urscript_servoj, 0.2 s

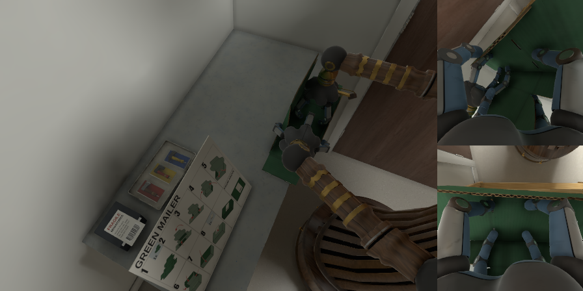R joints -9 3 -6 84 0 -87 -49, 540 -123 21, 0 0 -100, 45 89 0, 94, tips 0 -57 179, 56 -2 179, 1 57 179, -56 -2 179. L joints -40 -17 27 96 53 -57 -78, 494 42 72, 29 -68 -67, -16 66 -74, 123, tips 0 73 179, 83 -4 179, 0 -69 179, -87 -1 181. Torso joints 652. Base. Camera 274 614 972, 40 -31 -86, -70 -71 -7
servoj([-0.1488, 0.0502, -0.1061, 1.4723, 0.0053, -1.5176, -0.8494]) # right
rq_move(132) # right
set_thumb([0.000, -0.057, 0.179]) # right
set_index([0.056, -0.002, 0.179]) # right
set_middle([0.001, 0.057, 0.179]) # right
set_ring([-0.056, -0.002, 0.179]) # right
servoj([-0.7019, -0.2950, 0.4725, 1.6682, 0.9259, -0.9974, -1.3585]) # left
rq_move(95) # left
set_thumb([0.000, 0.073, 0.179]) # left
set_index([0.083, -0.004, 0.179]) # left
set_middle([0.000, -0.069, 0.179]) # left
set_ring([-0.087, -0.001, 0.181]) # left
set_torso([0.652])
set_base([0.000, 0.000, 0.0000])

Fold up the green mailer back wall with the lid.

servoj([-0.1458, 0.0397, -0.1034, 1.4525, 0.0093, -1.4770, -0.8624]) # right
rq_move(135) # right
set_thumb([0.000, -0.055, 0.179]) # right
set_index([0.062, 0.000, 0.181]) # right
set_ring([-0.060, -0.007, 0.181]) # right
servoj([-0.6993, -0.2853, 0.4684, 1.6206, 0.9378, -0.9572, -1.3919]) # left
rq_move(53) # left
set_thumb([0.000, 0.089, 0.178]) # left
set_index([0.087, 0.002, 0.179]) # left
set_middle([0.000, -0.086, 0.179]) # left
set_ring([-0.085, 0.000, 0.178]) # left
set_torso([0.650])
